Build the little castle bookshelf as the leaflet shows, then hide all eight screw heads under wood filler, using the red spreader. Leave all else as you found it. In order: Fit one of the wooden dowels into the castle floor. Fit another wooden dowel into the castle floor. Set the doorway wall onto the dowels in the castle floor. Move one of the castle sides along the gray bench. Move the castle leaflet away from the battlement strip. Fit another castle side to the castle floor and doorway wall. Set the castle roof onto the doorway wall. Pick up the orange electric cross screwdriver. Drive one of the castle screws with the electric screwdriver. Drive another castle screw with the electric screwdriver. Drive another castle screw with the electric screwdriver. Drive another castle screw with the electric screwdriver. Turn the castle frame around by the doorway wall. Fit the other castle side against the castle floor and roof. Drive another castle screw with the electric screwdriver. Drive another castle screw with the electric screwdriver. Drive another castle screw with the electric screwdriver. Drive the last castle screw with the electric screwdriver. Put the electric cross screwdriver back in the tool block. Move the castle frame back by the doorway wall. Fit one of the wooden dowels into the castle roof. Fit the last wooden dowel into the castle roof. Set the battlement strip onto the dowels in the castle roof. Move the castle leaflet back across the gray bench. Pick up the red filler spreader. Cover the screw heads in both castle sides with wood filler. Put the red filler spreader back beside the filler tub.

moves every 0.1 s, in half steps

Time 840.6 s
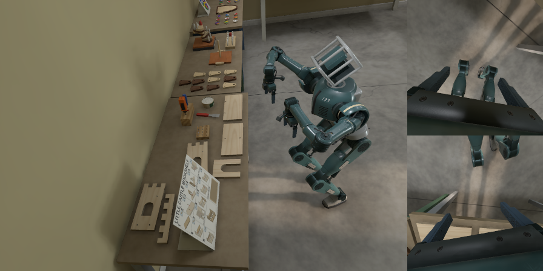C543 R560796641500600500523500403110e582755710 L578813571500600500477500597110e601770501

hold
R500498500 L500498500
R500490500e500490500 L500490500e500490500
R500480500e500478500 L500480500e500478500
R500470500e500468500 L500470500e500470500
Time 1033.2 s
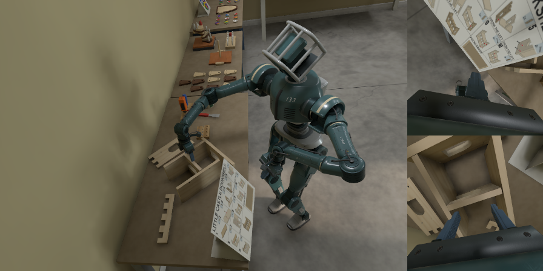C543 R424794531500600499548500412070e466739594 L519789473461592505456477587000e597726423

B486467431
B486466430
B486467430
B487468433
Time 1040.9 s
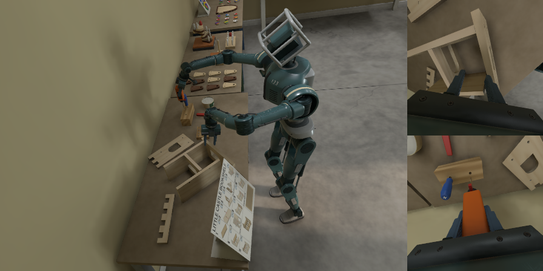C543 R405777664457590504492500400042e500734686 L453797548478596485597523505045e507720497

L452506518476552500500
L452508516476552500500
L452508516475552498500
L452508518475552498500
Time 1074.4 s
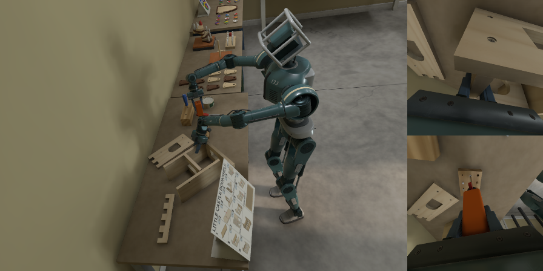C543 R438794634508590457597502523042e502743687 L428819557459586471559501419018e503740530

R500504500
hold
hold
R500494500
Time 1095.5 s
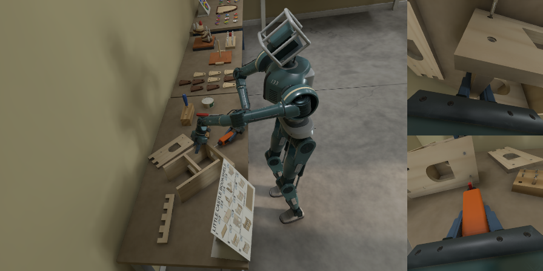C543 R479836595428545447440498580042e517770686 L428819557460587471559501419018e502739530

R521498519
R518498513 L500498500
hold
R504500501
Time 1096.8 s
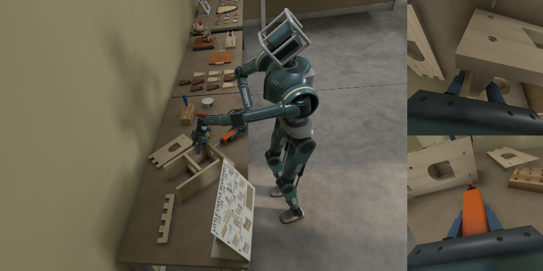C543 R483836598427544448441498581042e519769688 L428819557460587471559501419045e502739530

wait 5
L500502500
hold
hold
hold
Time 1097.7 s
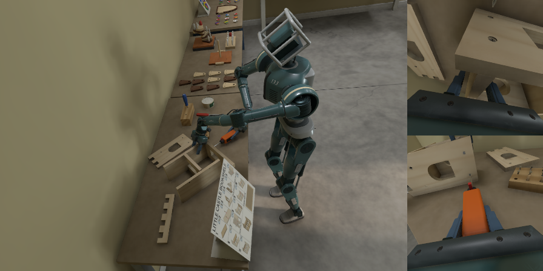C543 R483836598427544448441498581042e519769688 L428819557460587471559501419045e502739530

R517496515 L502488500
R528492536 L502472500
R521482561e522462545 L500446500
R500470581 L502430498
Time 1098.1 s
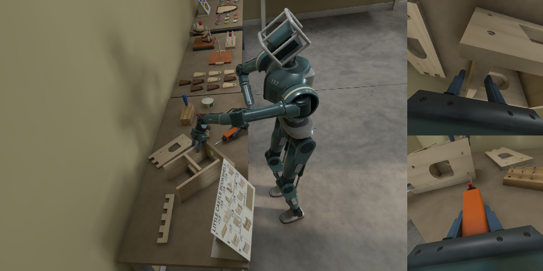C543 R486835605427544448441498581042e522766694 L428814557459587471559501419045e502735528

R487462591 L502422486500504500500
R487462589 L503428471500506500500
R489468569 L505446446500512500500e506450430
R492480548 L508462426500516500500e515452412
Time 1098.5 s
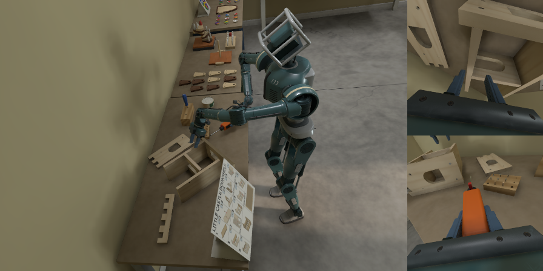C543 R484827623427544448441498581042e530751706 L429799551458587474555501416045e502724517

R496490523 L512472413500518500500e521460407
L511476409500520500500
L512480413500520500500
L511482421500518498500
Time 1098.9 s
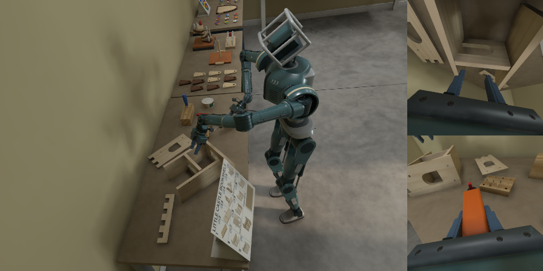C543 R484826626427544448441498581042e532749707 L431793532454586480542501409045e508717497

L508486442500512498500
L504492465500508500500
L502496486
hold
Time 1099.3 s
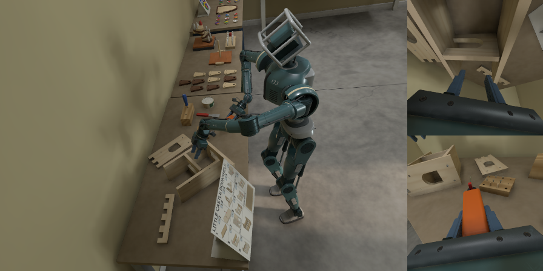C543 R484826626427544448441498581042e532749707 L432791524453586483536501407045e512715489

R500498500 L500500500
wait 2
B499498502
B497493505
B495487509
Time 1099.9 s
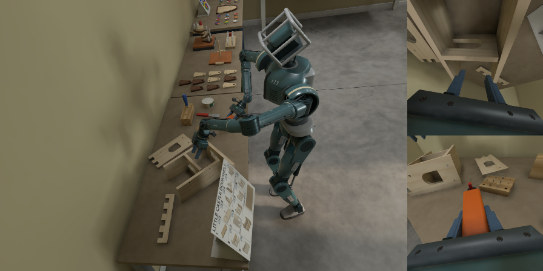C543 R484826627428544447440498580042e531749708 L433791524453586483537501407045e513715490

B493482512
B491477515
B489473518
B488470520
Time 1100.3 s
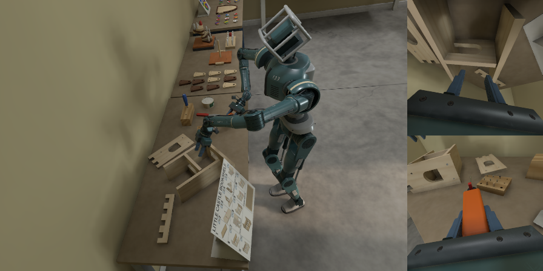C543 R484826633430544444437498577042e528749716 L439791528454586480541501409045e519715496

B487467522
B487465524
B487463525
B486462525
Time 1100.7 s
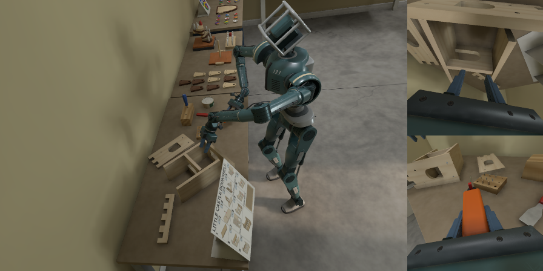C543 R484826642434544439431498573042e522749727 L446791534455586477548501412045e528715508

B486462525
B486464524
B487466523
B487468522
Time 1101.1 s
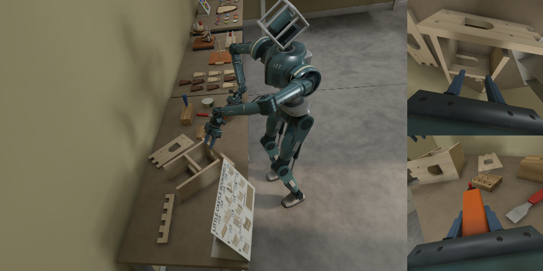C543 R483826651439544434426498567042e515749739 L453791540457586474554501416045e537715521

B489471520
B490475517
B492479514
B494484511
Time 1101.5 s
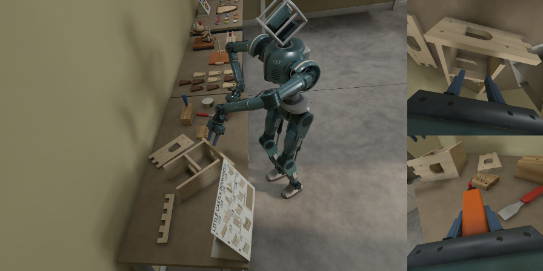C543 R482826657442544431423498564042e509749747 L458791545458586472558501418045e543715530

B496489507
B498495503
hold
hold
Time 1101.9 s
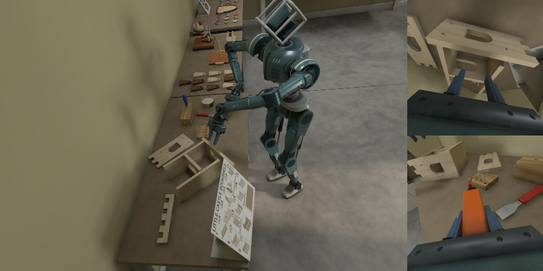C543 R482826658443544431422498563042e508749749 L459791546459586471558501419045e544715533

hold
hold
L500500498
L498504488
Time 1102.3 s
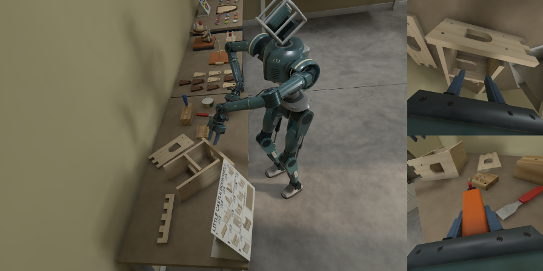C543 R482826658443544431422498563042e508749749 L459791545459586471558501419045e544715533

L496508474
L490514453
L482518432
L480524418
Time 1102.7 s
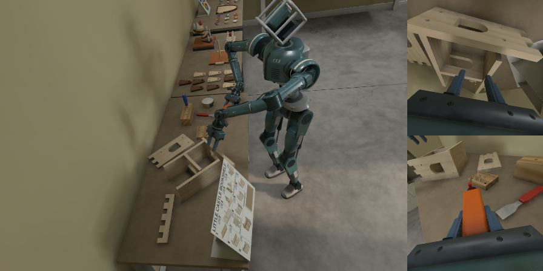C543 R482826658443544431422498563042e508749749 L456794534459586471559501419045e545719531

L479524412
L480524416
L481522426
L487516445
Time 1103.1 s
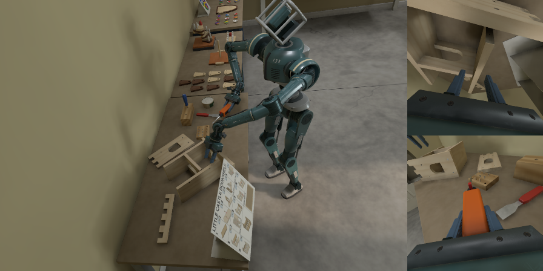C543 R482826658443544431422498563042e508749749 L452800517459586471559501419045e545726531

L492510465
L495502485
L499500496500498500500
hold
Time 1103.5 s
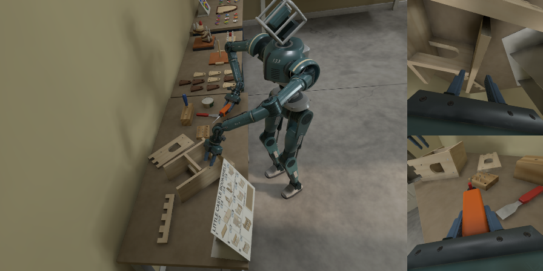C543 R482826658443544431422498563042e508749749 L451800514459586471559501419045e545728531

hold
hold
hold
L498500500
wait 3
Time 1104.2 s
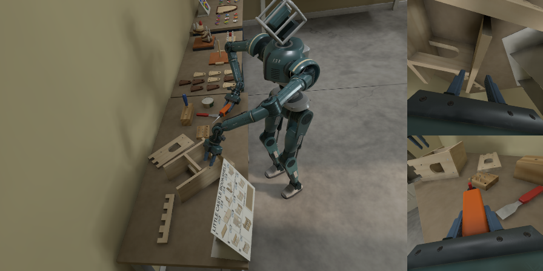C543 R482826658443544431422498563042e508749749 L451800514459586471559501419045e544728532

L500518500
L498540498e492520512
L498558498e489532516
L498562498e489538518
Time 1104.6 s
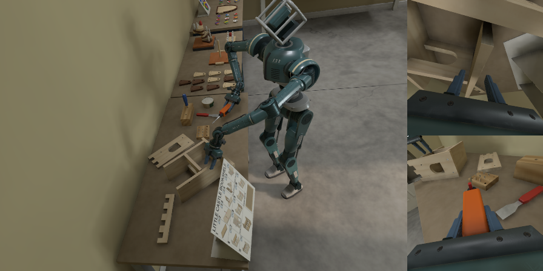C543 R482826658443544431422498563042e508749749 L451809513459587471559501420045e543732534

L500558500e489536518
L500546500
L500532500
L500520500
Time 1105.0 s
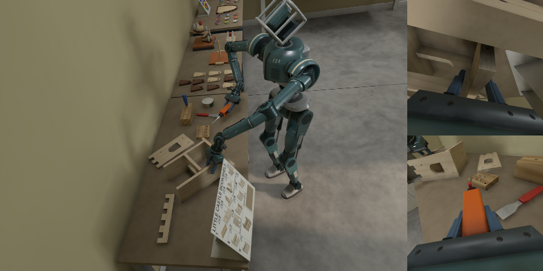C543 R482826658443544431422498563042e508749749 L451819513459586471559501419045e541739537

L500508500
hold
L500500500
L500500498500500500460
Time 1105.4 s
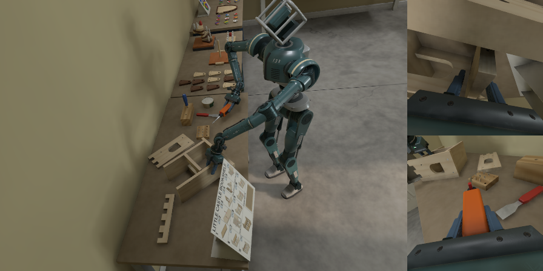C543 R482826658443544431422498563042e508749749 L451819513459586471559501420045e541740537

L500500500500500500460
L500500502500500500460
L500498500500500500465
hold
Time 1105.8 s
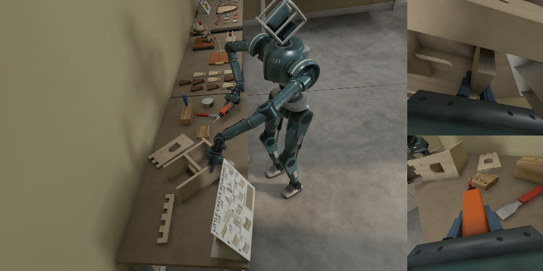C543 R482826658443544431422498563042e508749749 L451819513459586471559501420018e541740537

hold
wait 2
L502500502
L507500505
L512498512
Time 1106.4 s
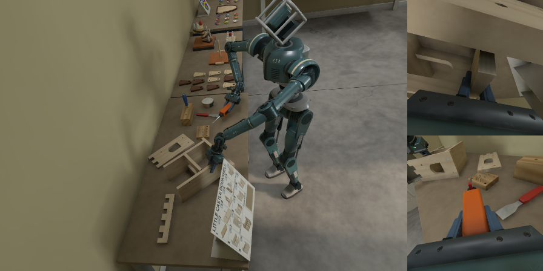C543 R482826658443544431422498563042e508749749 L451819514459587471559501420018e541740537

L517498517
L517498517
L517498515
L510498510
